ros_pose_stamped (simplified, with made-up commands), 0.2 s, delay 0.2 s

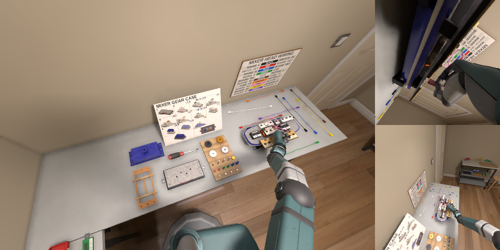R 619 587 123, 96 20 -18, -18 98 10, 0, tips 14 46 108, 18 55 110, 7 45 63. Base. Head 82 58. Camera -54 238 931, 7 52 -85, 99 -14 0
pose: {position: {x: 0.6191, y: 0.5874, z: 0.1226}, orientation: {x: -0.037, y: 0.768, z: 0.098, w: 0.632}}
gripper: {position: 0.0000}
thumb: {thumb_x: 0.0142, thumb_y: 0.0463, thumb_z: 0.1076}
index: {index_x: 0.0183, index_y: 0.0554, index_z: 0.1104}
middle: {middle_x: 0.0068, middle_y: 0.0448, middle_z: 0.0627}
base: {forward: 0.0000, left: 0.0000, turn_left: 0.000}
head: {pan: 1.432, tilt: 1.014}

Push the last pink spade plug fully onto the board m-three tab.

pose: {position: {x: 0.6120, y: 0.5813, z: 0.1100}, orientation: {x: -0.046, y: 0.775, z: 0.089, w: 0.624}}
thumb: {thumb_x: 0.0226, thumb_y: 0.0696, thumb_z: 0.0836}
index: {index_x: 0.0263, index_y: 0.0252, index_z: 0.0823}
middle: {middle_x: 0.0067, middle_y: 0.0447, middle_z: 0.0628}
